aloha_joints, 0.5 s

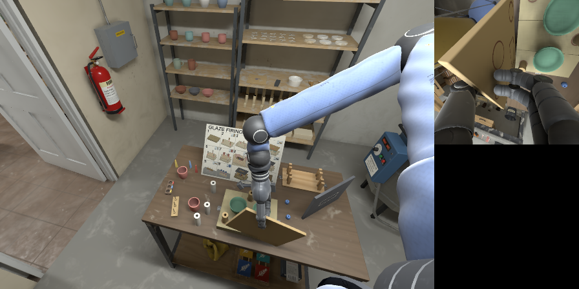R joints 102 46 -130 130 -68 7 -161, 435 -286 198, -36 -6 -93, 81 -52 -27, 1, tips 0 -35 182, 15 -12 153, -15 -12 153. Torso joints 905. Base. Camera 138 -28 906, 71 -18 -68, -25 -97 0
[1.787, 0.798, -2.275, 2.271, -1.186, 0.118, -2.808, 0.00, 0.000, -0.035, 0.182, 0.015, -0.012, 0.153, -0.015, -0.012, 0.153, 0.905, 0.000, 0.000, 0.000]

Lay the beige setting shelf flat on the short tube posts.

[1.817, 0.883, -2.219, 2.320, -1.207, 0.135, -2.842, 0.00, 0.000, -0.011, 0.176, 0.015, -0.023, 0.143, -0.015, -0.024, 0.143, 0.907, 0.000, 0.000, 0.000]
